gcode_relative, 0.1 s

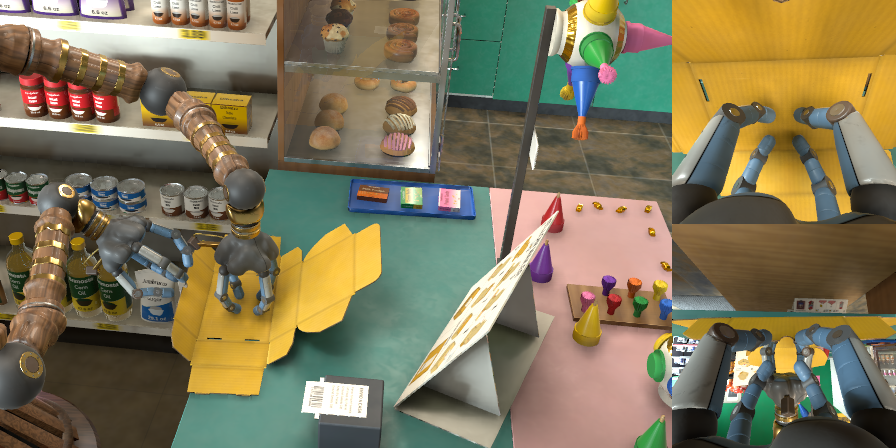R 525 77 81, 80 -2 -60, 44 70 56, 53, tips 0 -37 179, 35 0 178, 0 35 178, -36 0 178. L 676 79 21, 0 0 -100, -69 73 0, 46, tips 0 33 179, 31 1 179, 0 -33 179, -32 0 179. Base. Camera 868 -1265 1140, -1 83 -56, 100 3 3

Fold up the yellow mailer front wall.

T1 G91 G1 X-10.1 Y-7.4 Z-0.3 A3.0 B4.6 C-2.3 S62.3
T1 M100 (thumb) 0.0 -4.0 0.1
T1 M100 (index) 2.8 -0.1 0.0
T1 M100 (middle) 0.0 3.0 0.1
T1 M100 (ring) -2.9 0.0 0.0
T2 G91 G1 X-0.9 Y1.4 Z5.4 A0.0 B0.0 C0.0 S62.7
T2 M100 (thumb) 0.0 5.7 -0.4
T2 M100 (index) 6.3 -0.6 -0.4
T2 M100 (middle) -0.1 -4.4 -0.1
T2 M100 (ring) -5.8 -0.2 -0.2
